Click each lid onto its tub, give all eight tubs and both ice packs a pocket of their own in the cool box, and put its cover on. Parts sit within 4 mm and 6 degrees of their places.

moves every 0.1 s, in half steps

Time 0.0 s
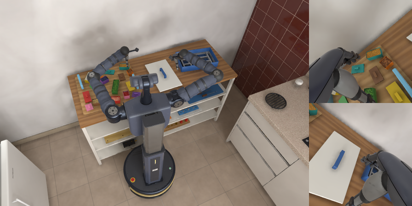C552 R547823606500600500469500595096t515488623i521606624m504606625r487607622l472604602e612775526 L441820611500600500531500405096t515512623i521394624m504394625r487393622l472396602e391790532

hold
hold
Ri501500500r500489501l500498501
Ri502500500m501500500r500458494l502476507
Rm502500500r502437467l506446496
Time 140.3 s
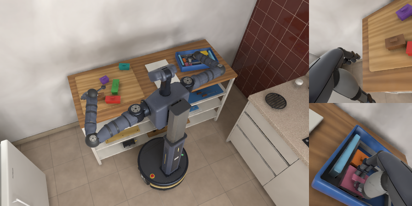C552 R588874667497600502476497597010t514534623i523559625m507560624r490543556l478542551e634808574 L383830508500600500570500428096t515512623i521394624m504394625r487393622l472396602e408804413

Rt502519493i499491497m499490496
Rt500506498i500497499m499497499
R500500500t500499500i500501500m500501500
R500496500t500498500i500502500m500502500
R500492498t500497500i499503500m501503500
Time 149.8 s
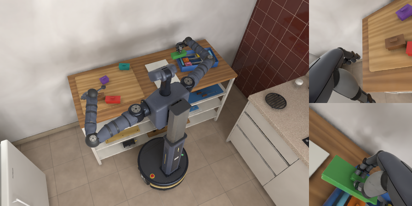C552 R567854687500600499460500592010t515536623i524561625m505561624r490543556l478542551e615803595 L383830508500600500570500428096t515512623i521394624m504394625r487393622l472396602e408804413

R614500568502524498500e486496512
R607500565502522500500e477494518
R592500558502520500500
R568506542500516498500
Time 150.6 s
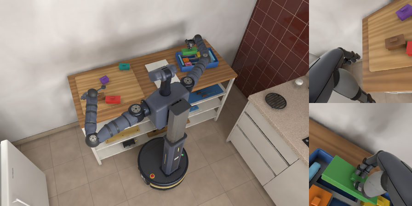C552 R592857703500600500478500598010t515536623i524561625m505561624r490543556l478542551e607804601 L383830508500600500570500428096t515512623i521394624m504394625r487393622l472396602e408804413

hold
hold
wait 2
R498498498
hold
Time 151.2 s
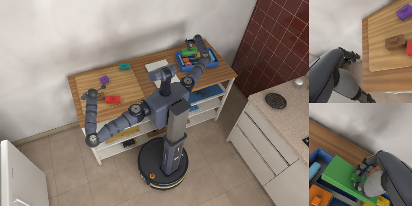C552 R592857703500600500478500598010t515536623i524561625m505561624r490543556l478542551e607804601 L383830508500600500570500428096t515512623i521394624m504394625r487393622l472396602e408804413

hold
hold
R498518498506500501500
R499540494510500502500
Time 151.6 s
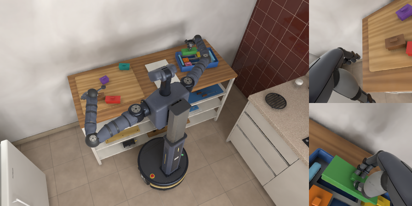C552 R592859703500600502478498598010t515536623i524561625m505561624r490543556l478542551e608804600 L383830508500600500570500428096t515512623i521394624m504394625r487393622l472396602e408804413

R501550494
R502544498
R498534500
R498526500t501523490i498486494
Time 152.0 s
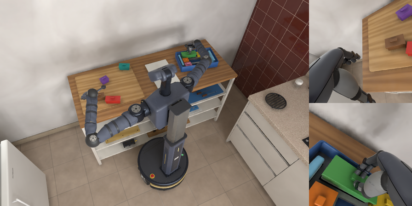C552 R592869702499600504478496597010t515536623i524561625m505561624r490543556l478542551e610807599 L383830508500600500570500428096t515512623i521394624m504394625r487393622l472396602e408804413

R500520500
R502518498
R500516498
R500514500
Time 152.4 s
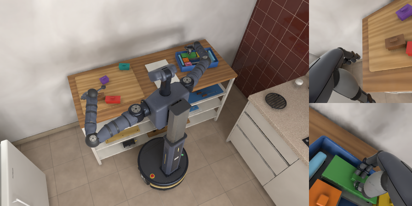C552 R592873702499600504478496597010t515535623i524560625m505561624r490543556l478542551e609809600 L383830508500600500570500428096t515512623i521394624m504394625r487393622l472396602e408804413

R500506500
hold
hold
hold
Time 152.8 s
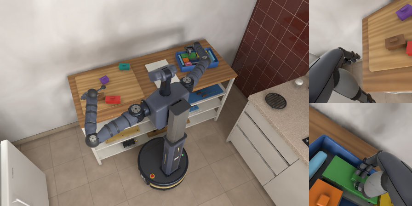C552 R592874702499600504478496597010t515535623i524560625m505561624r490543556l478542551e608809600 L383830508500600500570500428096t515512623i521394624m504394625r487393622l472396602e408804413

Rt501512496i499493498m500493497
R500500500t499500500i500499500m500499500
R500496500t500498500i500501500m500501500
R500492498t500498500i500503500m500503500
R498476498t500498500i500503500m500503500
R492462499
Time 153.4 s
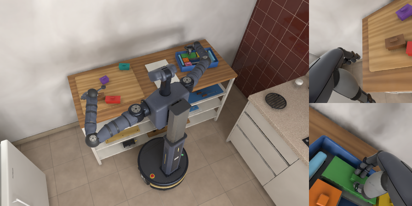C552 R592872702499600504478496597016t515532623i524564625m506564625r490543556l478542551e609809600 L383830508500600500570500428096t515512623i521394624m504394625r487393622l472396602e408804413

R470456495500504500500t500497500r500499502l500499501
R445460491500510500500t500496500i500501500m500501500r500498506l501498505e505474497 Le500500502
R409474485498516500500t500497501i500501500r500499505l500499504
R380488478498522500500i500501500m501501500r500499503l501499506
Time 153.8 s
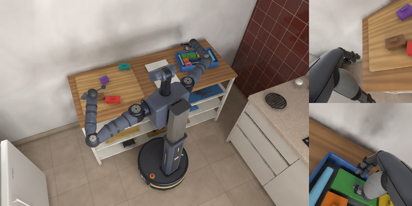C552 R580864700500600504485496599022t514528624i524565625m506565625r490541561l478540554e610804599 L383830508500600500570500428096t515512623i521394624m504394625r487393622l472396602e408804413

R366494475498524500500i500501500r500498504
R364494477498526502500t501499500l500499504
R362496477498526502500l500500502e431480535
R362496475498526502500r500500502
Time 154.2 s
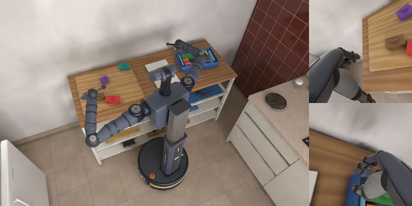C552 R551863694500600502503498600023t515527624i524566625m507566625r490539564l478539559e599801605 L383830508500600500570500428096t515512623i521394624m504394625r487393622l472396602e408804413

R362494475498526502500
R362496475498526500500r500501501
R362496477498526500500e382492527
R364496477498526502500e375492517
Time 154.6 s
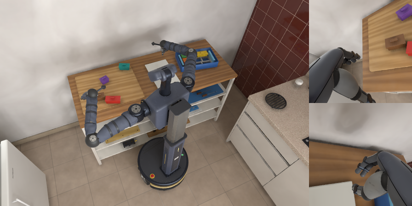C552 R521862689500600501522499597024t515527624i524566625m507566625r490540566l479539560e576799612 L383830508500600500570500428096t515512623i521394624m504394625r487393622l472396602e408804413

R378494477498522500500
R398496479498518500500
R433498487500512500500
R468500495500506500500
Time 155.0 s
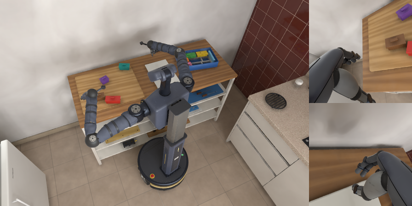C552 R499861685500600500536500593024t515527624i524566625m507566625r490540566l479539560e554799613 L383830508500600500570500429096t515512623i521394624m504394625r487393622l472396602e408804413

R490498500
hold
hold
hold
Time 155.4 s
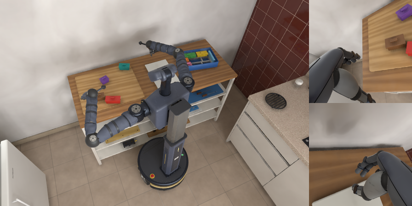C552 R497861685500600500537500593024t515527624i524566625m507566625r490540566l479539560e552800613 L383830508500600500570500428096t515512623i521394624m504394625r487393622l472396602e408804413

hold
hold
R502500500
R502502500
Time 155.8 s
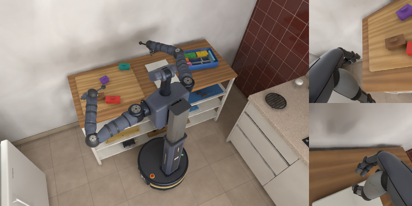C552 R497861685500600500536500593024t515527624i524566625m507566625r490540566l479539560e552800613 L383830508500600500570500428096t515512623i521394624m504394625r487393622l472396602e408804413

hold
hold
hold
B500500504
B500500516
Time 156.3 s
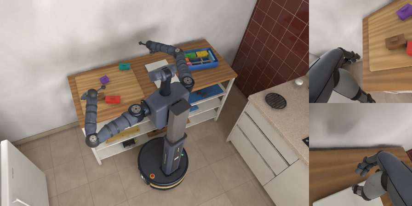C552 R496861685500600500536500593024t515527624i524566625m507566625r490540566l479539560e552800613 L383830507500600500570500429096t515512623i521394624m504394625r487393622l472396602e408804413

R500498500 B500500533
R494498497 L499500496 B500500549
L497502493 B500500560
B500500566
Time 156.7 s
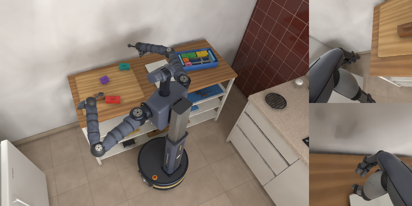C552 R465861677500600500521500598024t515527624i524566625m507566625r490540566l479539560e535800615 L381830484500600500581500441096t515512623i521394624m504394625r487393622l472396602e419804397

L500500498 B500500567
R500500500 B500500564
B500500555
R502500500 B500500543
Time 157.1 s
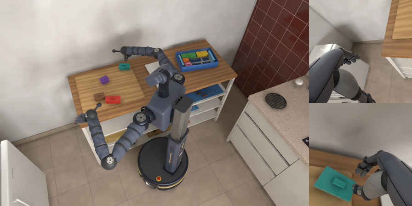C552 R431861662500600500503500600024t515527624i524566625m507566625r490540566l479539560e509800614 L383830457500600500590500456096t515512623i521394624m504394625r487393622l472396602e437804378

R504500503 B500500527
L501498504
R505500505 L501498506
hold
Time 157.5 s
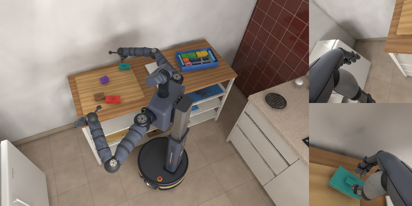C552 R426861660500600500500500600024t515527624i524566625m507566625r490540566l479539560e503800613 L384830453500600500591500459096t515512623i521394624m504394625r487393622l472396602e442804374

R502500502
hold
hold
hold
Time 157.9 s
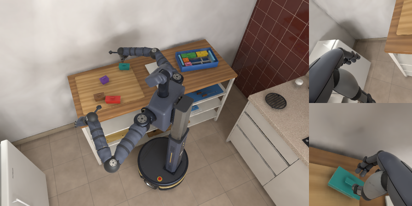C552 R426861660500600500500500600024t515527624i524566625m507566625r490540566l479539560e504800613 L384830453500600500591500459096t515512623i521394624m504394625r487393622l472396602e442804374

hold
R503522505t500498500i500502500m500502500
R507542505500502500500
R507552505
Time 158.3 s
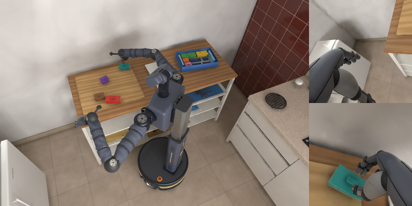C552 R427867661500600500500500600027t515525624i524568625m507568625r490540566l479539560e504802613 L384830453500600500591500459096t515512623i521394624m504394625r487393622l472396602e442804374

R503550505m500501500
R502540502
R500524500
R500510498
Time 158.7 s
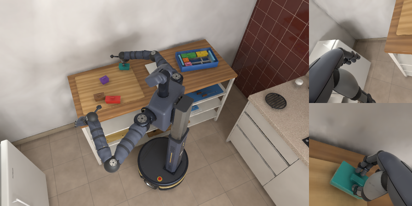C552 R427874661500600500501500600027t515525624i524568625m507568625r490540566l479539560e503807613 L384830454500600500591500459096t515512623i521394624m504394625r487393622l472396602e442804374

R500504498
hold
hold
Rt500507500i500492500m500492500
Rt500505500i499496500m500497500
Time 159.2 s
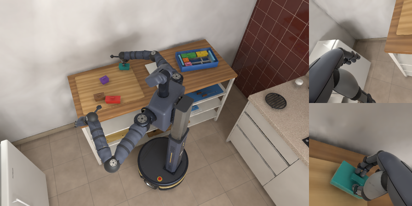C552 R427874661500600500501500600022t515527624i524564625m507564625r490540566l479539560e503807613 L384830453500600500591500459096t515512623i521394624m504394625r487393622l472396602e442804374

Rt502516496i499493498m499493497r500500498l500500498
Rt503527491i498489496m499489495r500500497
Rt503526489i498488496m499488495l501500497
Rt503523490i498488496r500500497
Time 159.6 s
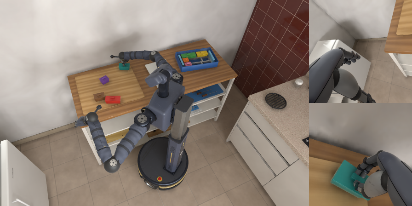C552 R427874661500600500501500600010t515536623i523561624m506561624r491540563l479539557e503807613 L384830453500600500591500459096t515512623i521394624m504394625r487393622l472396602e442804374

R502492502i498488496m500489496r500500497l501501498
R502476500i499487496l500500498
R500444500t502522491r499500497l500500498
R502406500e510450504
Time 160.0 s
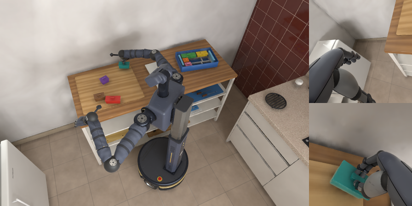C552 R427866661500600500501500600010t516536623i524561625m507561624r490540560l479540554e504804613 L384830454500600500591500459096t515512623i521394624m504394625r487393622l472396602e442804374

R518402501m499488494r500501497l500501498e527446511
R547434500e557460522
R580470505500498500500e588474533
R610490510498496500500m499488495r499501499l500501498
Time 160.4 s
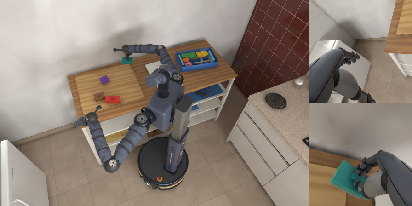C552 R440854662500600501499499600010t516536623i524561625m507561624r490541557l479541553e516795618 L384830453500600500591500459096t515512623i521394624m504394625r487393622l472396602e442804374

R630496510498494500500
R639498507
R637498507500496500500r500501499
R637498507500494500500e637510495
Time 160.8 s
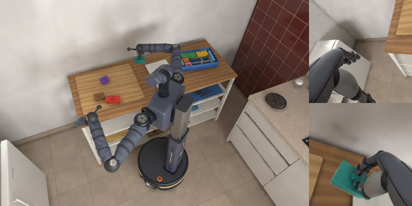C552 R469854664500600501496499600010t516536623i524561625m507561624r490542556l478542551e546796623 L384830454500600500591500459096t515512623i521394624m504394625r487393622l472396602e442804374

R637500507498494500500
R636500509498496500500
R638500509500496500500
R638498509500494498500
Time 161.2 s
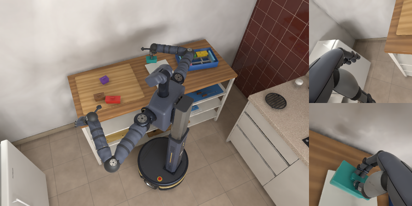C552 R499854666499600500492500600010t516536623i524561625m507561624r490542556l478542551e576802617 L384830454500600500591500459096t515512623i521394624m504394625r487393622l472396602e442804374

R637500507498494498500
R637498507500496500500
R636498509500496500500e592550424
R638500509500496500500e578550422
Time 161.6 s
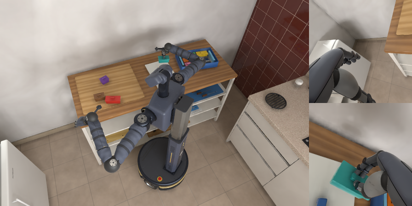C552 R529854668500600500488500599010t516536623i524561625m507561624r490542556l478542551e599813602 L384830453500600500591500459096t515512623i521394624m504394625r487393622l472396602e442804374

R636500509500496500500e566546422
R637500507500494498500e556540422
R637498507500494498500e545530428
R636498509498496500500e535524437
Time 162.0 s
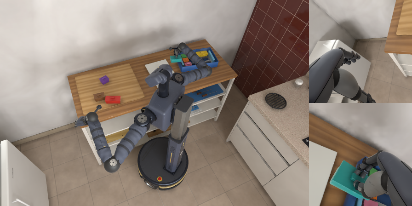C552 R559854670500600500484500599010t516536623i524561625m507561624r490542556l478542551e611821585 L384830454500600500591500459096t515512623i521394624m504394625r487393622l472396602e442804374

R636500509498496500500e527518446
R636500509500494498500e522514453
R636498509502494498500e517510462
R636498509500494500500e511506473
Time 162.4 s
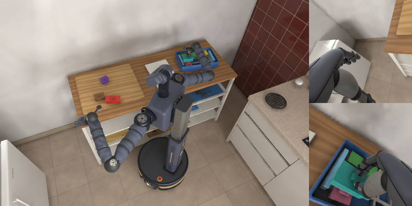C552 R589854672500600500481500598010t516536623i524561625m507561624r490542556l478542551e616825575 L384830454500600500591500459096t515512623i521394624m504394625r487393622l472396602e442804374

R629500508e505504485
R612504507500496498500
R583510504
R546516502
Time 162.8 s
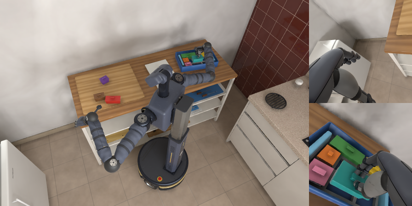C552 R611856673500600500478500598010t515536623i524561625m507561624r490542556l478542551e617825573 L384830454500600500591500459096t515512623i521394624m504394625r487393622l472396602e442804374

R520514501
hold
R500500500
hold
hold
